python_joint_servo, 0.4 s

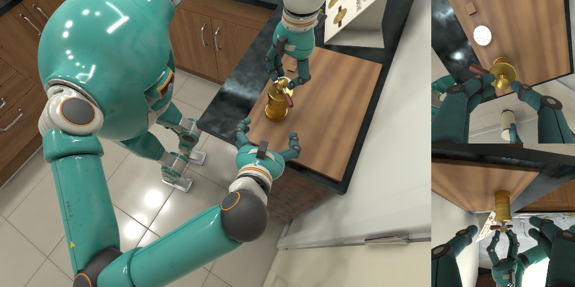R joints 72 68 -21 106 124 -67 -137, 499 -96 960, -3 89 -45, -100 -4 -1, 88, tips 0 -53 145, 12 52 147, -12 52 146. L joints 144 52 -88 92 -63 91 37, 497 45 982, 0 0 -100, 83 -55 0, 26, tips 0 22 145, 12 -21 147, -12 -21 146. Torso joints 344. Base. Camera 519 -351 1407, -25 38 -89, 93 36 -11
right.servo_j([1.265, 1.181, -0.375, 1.843, 2.168, -1.170, -2.389])
right.gripper.move(0.088)
right.move_thumb(0.000, -0.053, 0.145)
right.move_index(0.012, 0.052, 0.147)
right.move_middle(-0.012, 0.052, 0.146)
left.servo_j([2.505, 0.905, -1.530, 1.613, -1.107, 1.583, 0.644])
left.gripper.move(0.026)
left.move_thumb(0.000, 0.022, 0.145)
left.move_index(0.012, -0.021, 0.147)
left.move_middle(-0.012, -0.021, 0.146)
torso.move(0.344)
base.move(0.000, 0.000, 0.000)

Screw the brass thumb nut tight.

right.servo_j([1.263, 1.181, -0.375, 1.844, 2.168, -1.170, -2.390])
right.move_index(0.012, 0.052, 0.146)
right.move_middle(-0.012, 0.053, 0.147)
left.servo_j([2.592, 0.902, -1.663, 1.610, -1.037, 1.512, 1.478])
